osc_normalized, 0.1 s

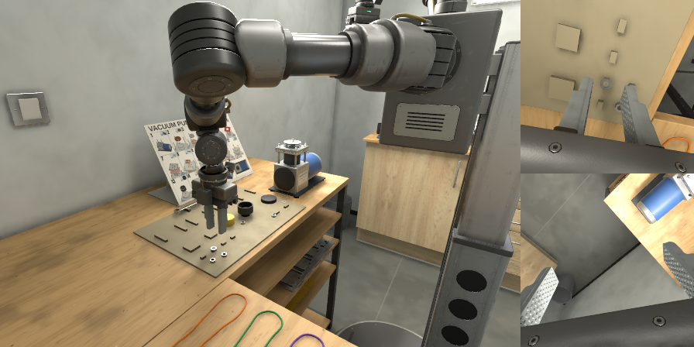R 337 -301 532, 0 0 -100, 53 85 1, 110. L 444 415 71, 0 0 -100, -100 2 -1, 30. Base. Camera -8 886 444, 53 -78 -34, -83 -56 0

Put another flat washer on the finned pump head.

[0.000, 0.000, 0.000, 0.000, 0.000, 0.000, -1.00, -0.003, 0.022, -0.037, 0.001, -0.002, -0.006, 0.45, 0.000, 0.000, 0.000]
